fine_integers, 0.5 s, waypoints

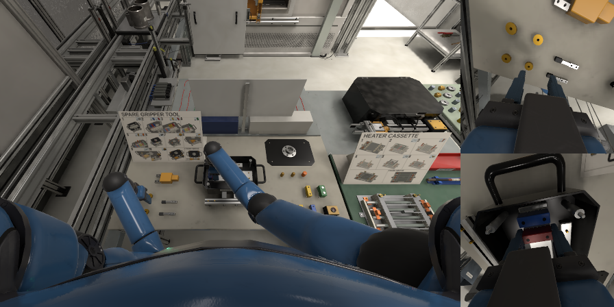R 501 72 69, 0 0 -100, 100 0 0, 55. L 336 399 112, 0 0 -100, 17 -98 0, 48. Base. Head 0 58. Camera 98 -1 907, 53 0 -85, 0 -100 0
50081,7225,6884,22163,22196,31,5494,33608,39871,11249,-31271,-2754,19,4800,0,0,0,-15,10125

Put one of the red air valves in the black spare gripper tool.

50016,7161,4639,22202,22231,-30,4194,33681,39895,11194,-31273,-2755,35,4800,-5,-4,-1,-2,10133
